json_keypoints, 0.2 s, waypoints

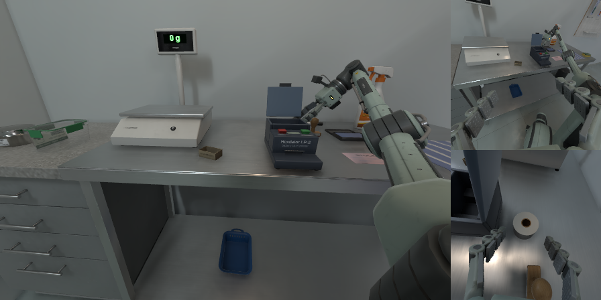R 474 -716 962, 53 41 -74, 61 -79 0, 84. L 371 53 1145, 25 -88 -41, -85 -40 35, 116. Camera 139 -60 1123, 70 -60 -38, -65 -76 0
{"right": {"points": [410.5, -765.9, 1050.6, 442.5, -675.1, 962.2, 506.4, -757.1, 962.2]}, "left": {"points": [341.4, 158.7, 1194.1, 313.4, 26.1, 1168.6, 428.8, 80.5, 1121.5]}}

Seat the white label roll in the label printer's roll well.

{"right": {"points": [410.9, -765.1, 1049.6, 443.1, -674.3, 961.2, 506.9, -756.5, 961.2]}, "left": {"points": [341.5, 158.6, 1194.1, 313.5, 26.0, 1168.5, 428.9, 80.4, 1121.4]}}
